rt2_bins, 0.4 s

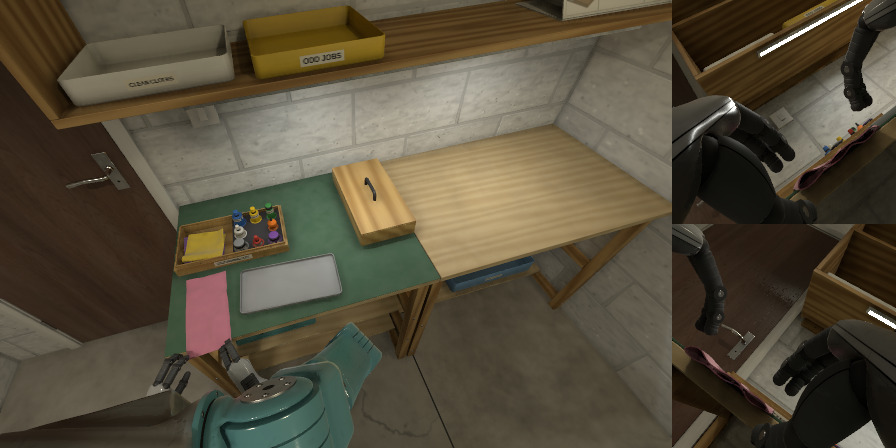R 343 -65 806, 82 36 -45, 41 18 89, 40, tips 15 19 124, 21 75 125, 4 75 125. L 343 55 806, 82 -36 -44, -40 19 -90, 41, tips 15 -19 124, 21 -75 126, 4 -75 126. Base. Camera -2 -301 1609, 65 -13 -75, -26 -96 -6

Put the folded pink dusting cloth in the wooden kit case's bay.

0 128 128 125 130 125 128 149 128 128 128 128 128 128 128 128 128 128 128 125 127 126 128 147 128 128 128 128 128 128 128 128 128 128 128 128
